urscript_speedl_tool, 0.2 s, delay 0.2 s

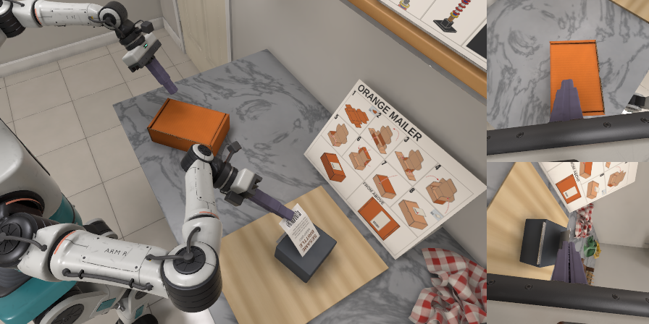R 107 734 353, 83 47 -30, 37 -86 -34, 0. L -228 717 783, 50 84 -22, -26 -9 -96, 0. Base. Camera 1694, 0 82 57, 100 0 0

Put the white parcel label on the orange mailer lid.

speedl(in_tool([0.152, -0.050, -0.176, 0.62, 0.76, -0.96]), a=5) # right
rq_move(255) # right
speedl(in_tool([0.000, 0.000, 0.000, 0.00, 0.00, 0.00]), a=5) # left
rq_move(254) # left
set_base([0.000, 0.000, 0.00])
